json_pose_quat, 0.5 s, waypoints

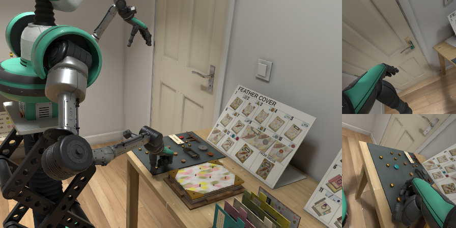R 326 -260 -4, -1 0 -100, 85 52 -1, 11, tips 17 28 106, 18 65 108, 6 44 74, -10 40 66, -22 39 59. L 537 259 382, 0 0 -100, -100 0 0, 96, tips 15 12 123, 21 -106 124, 4 -106 125, -13 -107 122, -28 -104 102. Base. Camera -260 -1100 651, 56 74 -38, 81 -58 7
{"right": {"position": [0.326, -0.260, -0.004], "rotation": [0.002, -0.490, -0.872, 0.002], "gripper": 0.011, "thumb": [0.017, 0.028, 0.106], "index": [0.018, 0.065, 0.108], "middle": [0.006, 0.044, 0.074], "ring": [-0.010, 0.040, 0.066], "little": [-0.022, 0.039, 0.059]}, "left": {"position": [0.537, 0.259, 0.382], "rotation": [0.001, 0.707, -0.707, -0.001], "gripper": 0.096, "thumb": [0.015, 0.012, 0.123], "index": [0.021, -0.106, 0.124], "middle": [0.004, -0.106, 0.125], "ring": [-0.013, -0.107, 0.122], "little": [-0.028, -0.104, 0.102]}, "base": [0.000, 0.000, 0.000]}

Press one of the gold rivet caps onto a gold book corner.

{"right": {"gripper": 0.009, "thumb": [0.017, 0.030, 0.106], "index": [0.018, 0.062, 0.107], "little": [-0.021, 0.039, 0.060]}}
